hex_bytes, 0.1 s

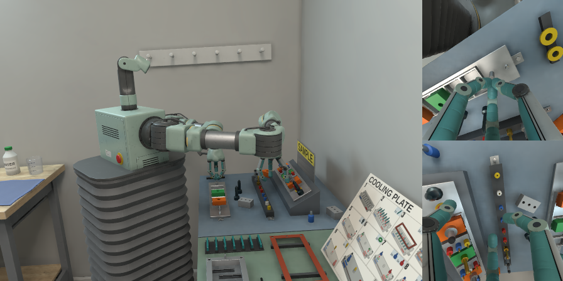R 224 518 1351, 0 100 0, -79 0 61, 71, tips 0 -75 147, 24 14 147, -24 14 146. L -5 593 1589, 0 100 0, -3 0 100, 0, tips 0 6 147, 7 -5 147, -7 -5 147. Base. Camera 1502, -1 25 97, 100 6 0

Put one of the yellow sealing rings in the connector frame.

8008008008008008007E180080080080080080080080080080080180A800800800FFF800800800800800800800800800800800800
